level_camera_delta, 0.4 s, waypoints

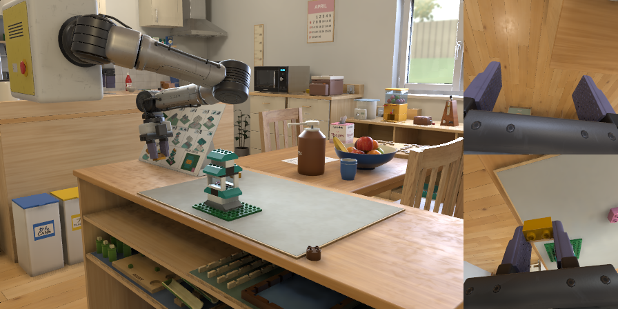R -238 282 1406, 14 97 -17, 77 0 64, 30. L -548 79 1933, 0 100 0, 62 0 -78, 94. Base. Camera 413, 0 20 98, 100 1 0

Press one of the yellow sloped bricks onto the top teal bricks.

R624440444508498507488 L500500500500500500500
